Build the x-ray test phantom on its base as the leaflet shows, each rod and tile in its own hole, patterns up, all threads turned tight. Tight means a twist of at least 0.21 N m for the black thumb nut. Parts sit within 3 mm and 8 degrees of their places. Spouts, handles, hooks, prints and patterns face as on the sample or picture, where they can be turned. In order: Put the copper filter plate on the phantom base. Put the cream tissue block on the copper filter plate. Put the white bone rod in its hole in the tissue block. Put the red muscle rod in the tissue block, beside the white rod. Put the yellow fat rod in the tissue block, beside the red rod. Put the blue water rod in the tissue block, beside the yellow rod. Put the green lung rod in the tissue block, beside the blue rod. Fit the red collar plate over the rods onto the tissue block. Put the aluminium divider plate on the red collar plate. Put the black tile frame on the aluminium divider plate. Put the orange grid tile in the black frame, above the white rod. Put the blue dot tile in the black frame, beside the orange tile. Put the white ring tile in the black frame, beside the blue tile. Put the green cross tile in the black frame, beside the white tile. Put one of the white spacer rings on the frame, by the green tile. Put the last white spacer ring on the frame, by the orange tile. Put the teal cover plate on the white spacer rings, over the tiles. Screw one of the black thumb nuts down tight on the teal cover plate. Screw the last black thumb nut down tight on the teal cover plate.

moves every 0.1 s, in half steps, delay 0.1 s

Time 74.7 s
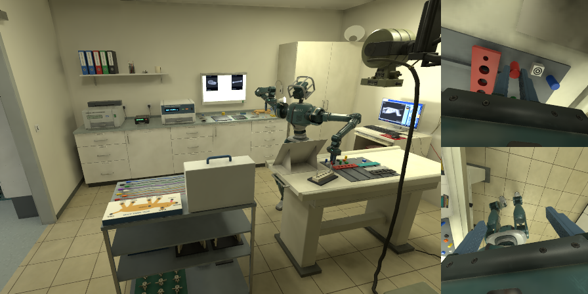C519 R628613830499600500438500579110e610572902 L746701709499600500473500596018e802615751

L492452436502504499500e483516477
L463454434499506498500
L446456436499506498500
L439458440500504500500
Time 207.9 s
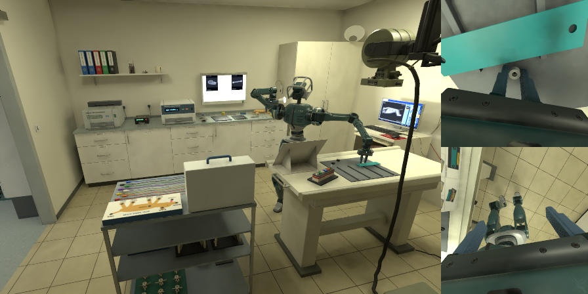C519 R627613809499600500423500564110e595572875 L823714727499600500403500523019e820624794

hold
hold
L498496501500500500492
L495480498500502500500
L484460493500504500500e500494509
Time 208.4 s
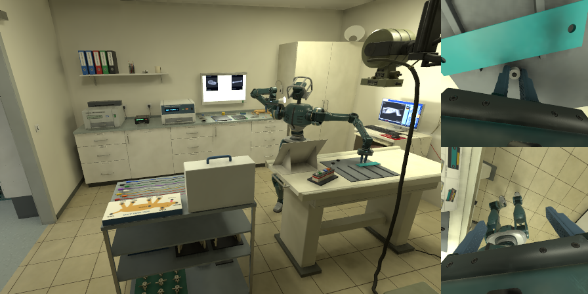C519 R627613809499600500423500564110e595572875 L823712727499600500403500524019e820623795

L458452478500508500500
L430454461500514500500
L413464450500518500500
L404472446500520500500
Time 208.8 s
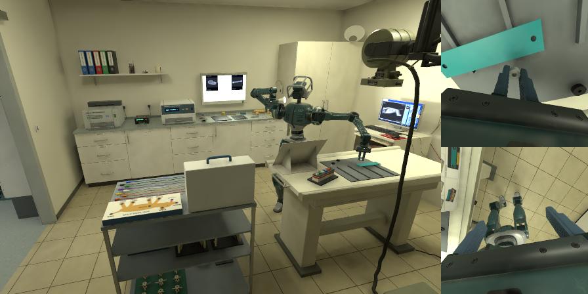C519 R627613809499600500423500564110e594572875 L809703720500600500406500533018e820621790

L401478445500520500500e487502432
L399480446500520500500e483506427
L398478444500522500500e477506426
L397478443500522500500e471506422
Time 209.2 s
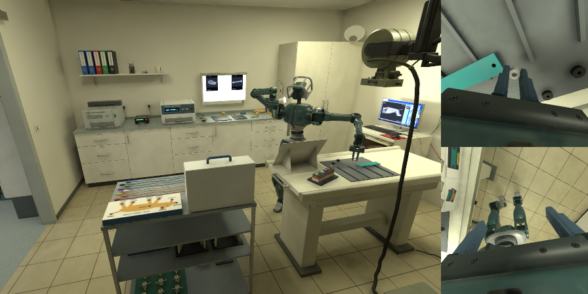C519 R627613809499600500423500564110e594572875 L787698708500600500412500548018e816622774

L397478443498520501500
L400480443499520503500
L401480445501520502500
L398480444500520500500
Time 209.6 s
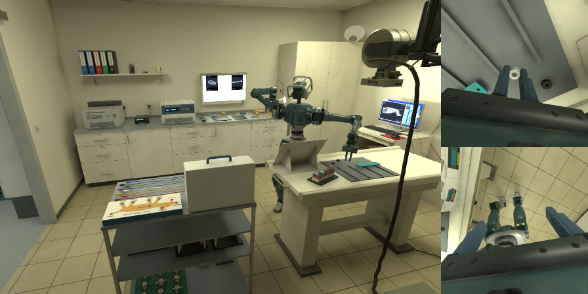C519 R627613809499600500423500564110e594572875 L764693695499600500421499561018e807621756

L398478444500522500500
L398478444500522500500
L401478445498520501500
L407480448498518501500
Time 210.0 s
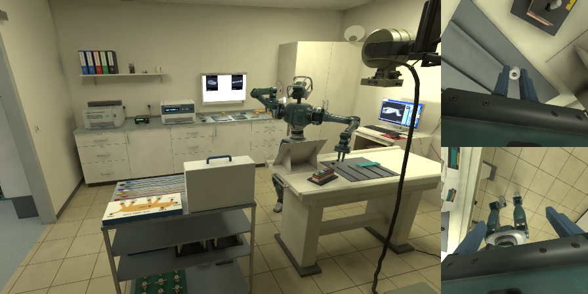C519 R627613809499600500423500564110e594572875 L742688683499600500432499573018e791621739

L423484456500516500500
L438490466500514500500
Re502500499 L447492470498512501500e445492471
L450496473497510499500
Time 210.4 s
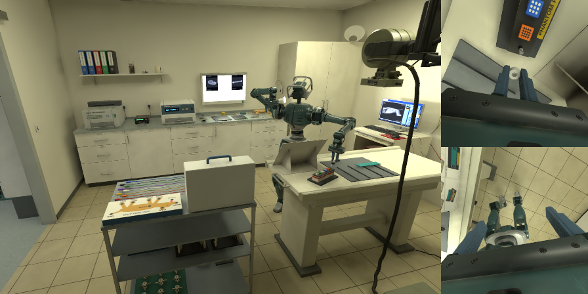C519 R627613809499600500423500564110e594572875 L727685675499600500440499580018e777620730

L457504476497508499500
L467514482500506500500
L483512489
hold
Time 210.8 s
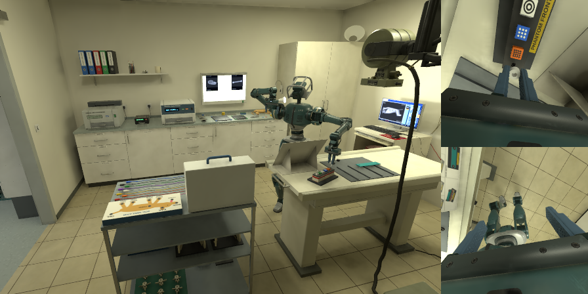C519 R627613809499600500423500564110e594572875 L719687671500600500444500583018e769620727

hold
hold
hold
L504502503
L507504505
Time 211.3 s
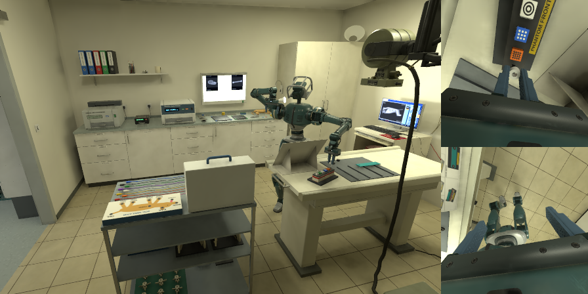C519 R627613809499600500423500564110e594572875 L720687671499600500444500583018e769620727

L508504507
L508504507
L507506505
L507506505
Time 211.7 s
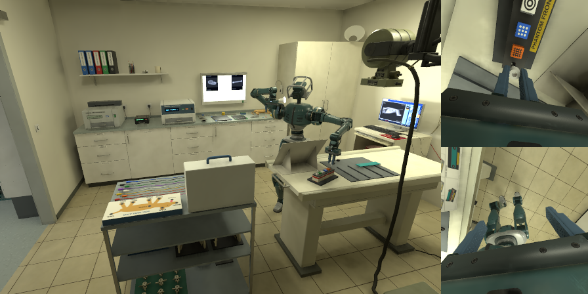C519 R627613809499600500423500564110e594572875 L721688672499600500444500583018e772621728

L505508504
L503510501
L502510499
L500510500
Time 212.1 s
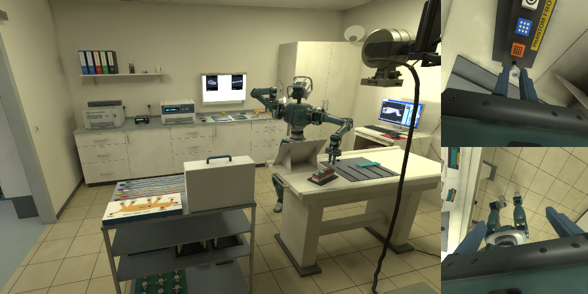C519 R627613809499600500423500564110e594572875 L722690672499600500444500583018e772621728

L501512502
L500512500
L500510500
L500510500
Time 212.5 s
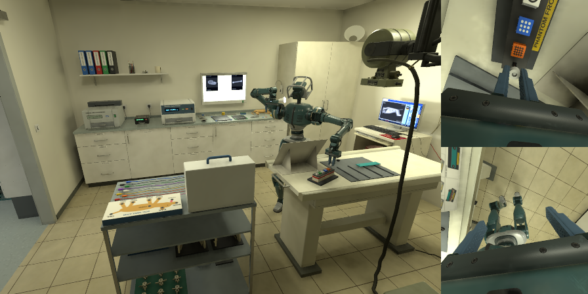C519 R627613809499600500423500564110e594572875 L722692673499600500444500583018e772622728

L500510500
L500510500
L498510501
L500510500
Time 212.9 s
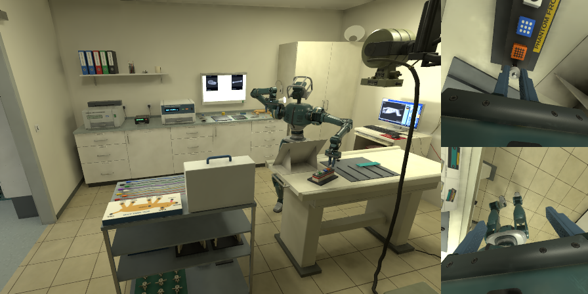C519 R627613809499600500423500564110e594572875 L722695673499600500444500583019e771623728

L500512500
L500500500
hold
hold
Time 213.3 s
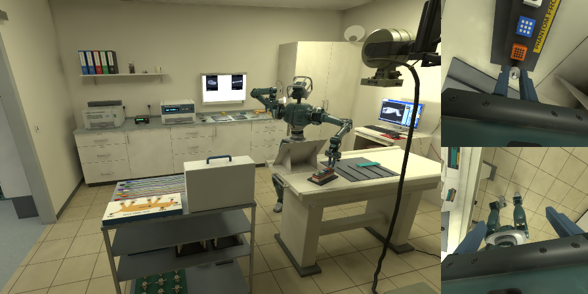C519 R627613809499600500423500564110e594572875 L722695673499600500444500583018e772623728

hold
hold
hold
hold
L497500499
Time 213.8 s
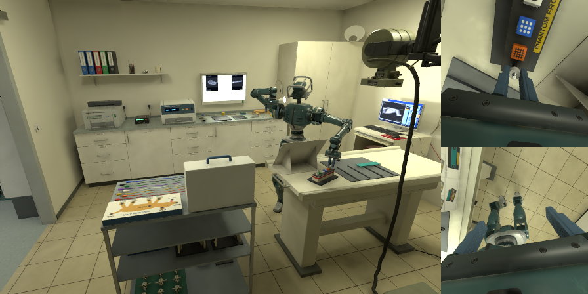C519 R627613809499600500423500564110e594572875 L722695673499600500444500583018e772623728

hold
L497504499
L500510500
L500512500
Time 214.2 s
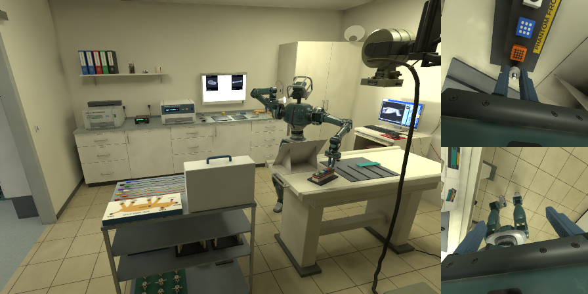C519 R627613809499600500423500564110e594572875 L722696673499600500444500583018e771623728

L500510500
L500510500
L500510500
L500510500
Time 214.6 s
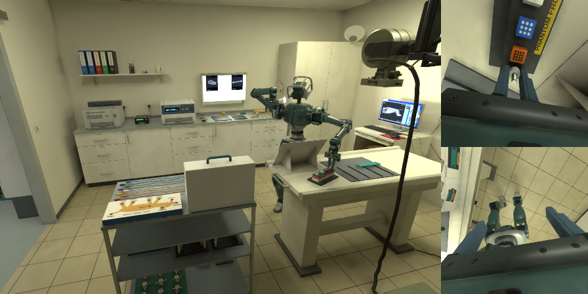C519 R627613809499600500423500564110e594572875 L722698673499600500444500583018e771624728

L500510500
hold
L500502500
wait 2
L500502500500500500510
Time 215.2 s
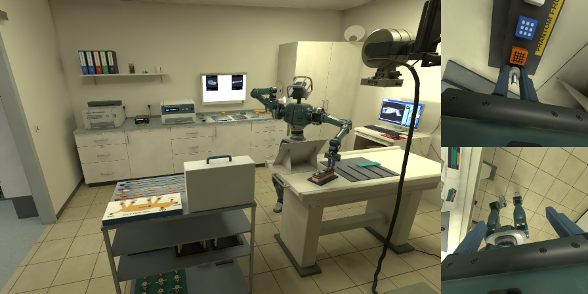C519 R627613809499600500423500564110e594572875 L722699673499600500444500583018e770624727

hold
hold
hold
L504490500500502500500
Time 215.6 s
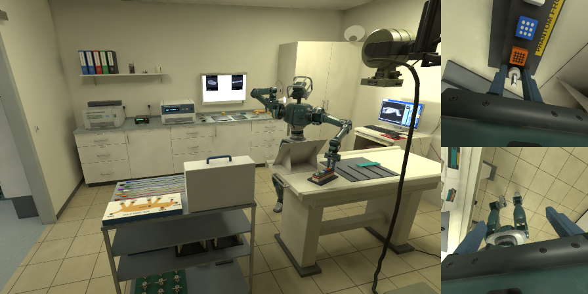C519 R627613809499600500423500564110e594572875 L722700673499600500444500583028e770624727

L511470503
L532462512500502500500
L562468525500506500500
L586484535500508500536
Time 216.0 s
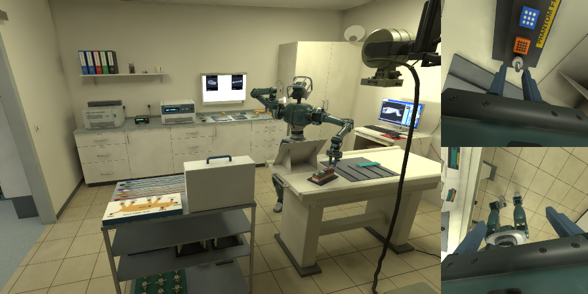C519 R627613809499600500423500564110e594572875 L729693675500600500446500584028e779622731

L597500538501510502500
L602510540501510502500
L606512542500510500500
L609512545502510499500
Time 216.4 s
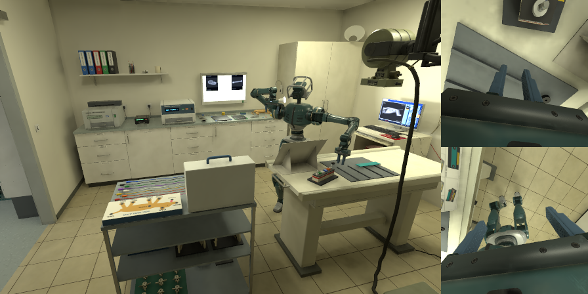C519 R627613809499600500423500564110e594572875 L752694684499600499452500588034e796622744

L609512545502512499500
L609512545500512500500e556496567
Re502502499 L611512544500510500500e551500572
L611512544500510500500e545498569
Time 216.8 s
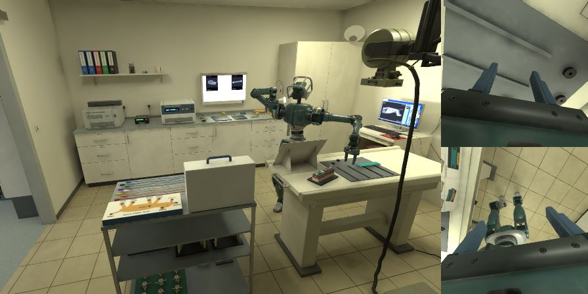C519 R627613809499600500423500564110e595572875 L776697694499600500460500592064e809621759

L608512543500510500500e539494565
L608512543502510499500e531496560
L610512542502512499500e526500559
L611512544500512500500
